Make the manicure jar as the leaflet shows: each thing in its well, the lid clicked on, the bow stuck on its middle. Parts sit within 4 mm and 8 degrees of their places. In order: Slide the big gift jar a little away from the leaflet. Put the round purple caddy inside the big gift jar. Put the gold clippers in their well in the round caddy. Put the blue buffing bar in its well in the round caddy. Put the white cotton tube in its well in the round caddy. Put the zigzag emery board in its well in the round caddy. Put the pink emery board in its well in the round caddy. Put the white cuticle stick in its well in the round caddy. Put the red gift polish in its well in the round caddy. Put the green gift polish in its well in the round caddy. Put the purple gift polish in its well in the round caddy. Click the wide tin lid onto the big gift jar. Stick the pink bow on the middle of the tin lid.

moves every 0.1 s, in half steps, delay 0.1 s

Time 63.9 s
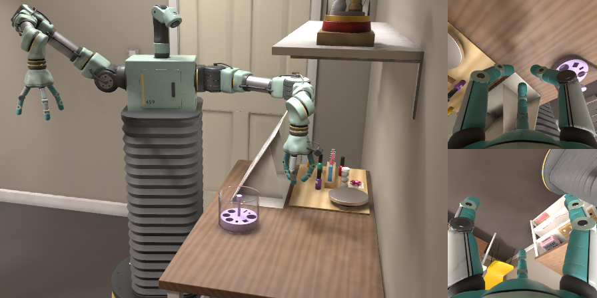C519 R341602658500600500600500501142t500418647i571541647m429541647e312528721 L562646616500600499471499404033t500525646i521487646m479488646e566586688

L573496530500416500500
L568498533500418500500
L565498536500418500500
L562498538500418500500
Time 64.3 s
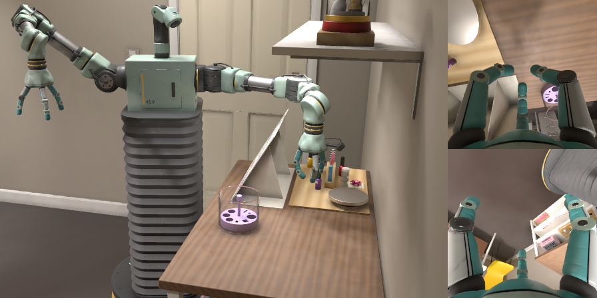C519 R341602658500600500600500501142t500418647i571541647m429541647e312528721 L574646621500600499520499402033t500525646i521487646m479488646e569587692

L560496542500416500500
L557496545500416500500
L555496549500416500500
L553496550500416500500
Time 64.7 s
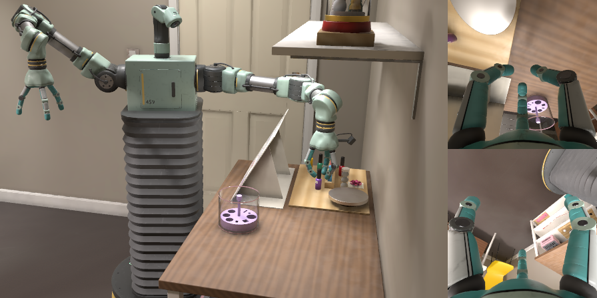C519 R341602658500600500600500501142t500418647i571541647m429541647e312528721 L584646628500600499564500423033t500525646i521487646m479488646e572588699

L549498553500416500500
L545498556500416500500
L541498560501416502500
L539496561501416502500
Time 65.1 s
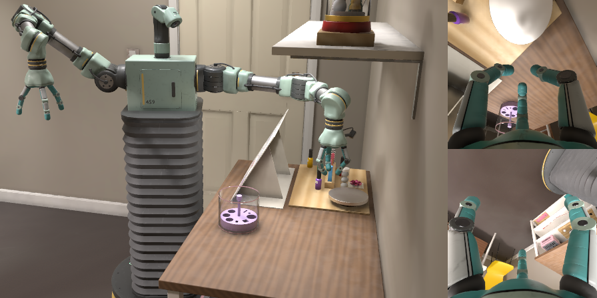C519 R341602658500600500600500501142t500418647i571541647m429541647e312528720 L593646637500600499593500463033t500525646i521487646m479488646e576588706

L536496563501416502500
L533496566500418500500
L530496568500418500500
L526496570500416500500
